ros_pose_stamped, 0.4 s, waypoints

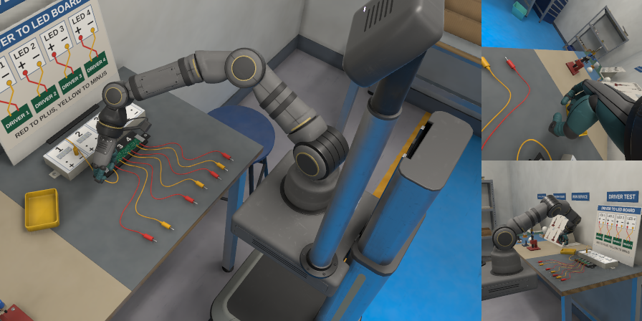R 495 285 107, 5 3 -100, -25 97 2, 11, tips 14 23 90, 14 56 91, 6 37 62. Base. Camera -154 730 1117, 32 -54 -78, -81 -58 7
pose: {position: {x: 0.4954, y: 0.2855, z: 0.1071}, orientation: {x: -0.127, y: 0.991, z: 0.014, w: 0.025}}
gripper: {position: 0.0106}
thumb: {thumb_x: 0.0141, thumb_y: 0.0231, thumb_z: 0.0903}
index: {index_x: 0.0144, index_y: 0.0560, index_z: 0.0915}
middle: {middle_x: 0.0057, middle_y: 0.0366, middle_z: 0.0618}
base: {forward: 0.0000, left: 0.0000, turn_left: 0.000}

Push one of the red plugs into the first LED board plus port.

pose: {position: {x: 0.3817, y: 0.3203, z: 0.0609}, orientation: {x: -0.087, y: 0.967, z: -0.019, w: -0.238}}
gripper: {position: 0.0105}
thumb: {thumb_x: 0.0143, thumb_y: 0.0227, thumb_z: 0.0901}
index: {index_x: 0.0142, index_y: 0.0560, index_z: 0.0914}
middle: {middle_x: 0.0057, middle_y: 0.0367, middle_z: 0.0620}
base: {forward: -0.0001, left: 0.0000, turn_left: 0.000}
